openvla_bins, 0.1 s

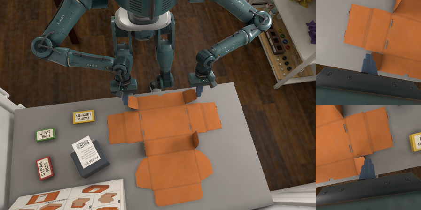R -150 -15 1046, -2 68 74, -99 10 -13, 0. L 197 -54 1093, 0 67 74, -98 14 -13, 0. Base. Camera 1035, 8 -38 -92

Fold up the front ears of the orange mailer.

128 128 128 128 128 128 0 128 128 128 128 128 128 0 128 128 128
